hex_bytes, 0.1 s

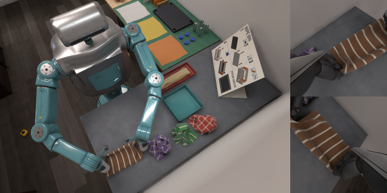R -291 994 77, -30 82 49, 42 57 -70, 0, tips 15 39 125, 21 49 125, 8 49 126. L -97 995 178, -44 80 39, -43 -58 70, 0, tips 14 -45 124, 22 -51 126, 4 -43 123. Base. Camera 1781, -4 90 44, 100 5 0

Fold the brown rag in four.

80081D813800800800FFF8008008008008008008008008007FF7E280A800800800FFF800800800800800800800800800800800800
